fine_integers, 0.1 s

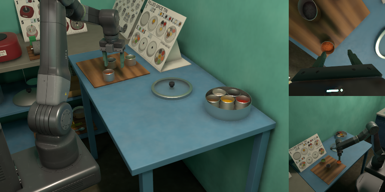R 454 301 99, 0 0 -100, 68 -73 0, 71. Base. Camera -105 -955 743, 42 74 -52, 86 -51 -4
45359,30092,9860,29209,11466,-44,7114,0,0,0

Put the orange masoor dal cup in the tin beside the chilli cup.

43674,33111,8187,28794,12528,-64,7114,-6,-9,1
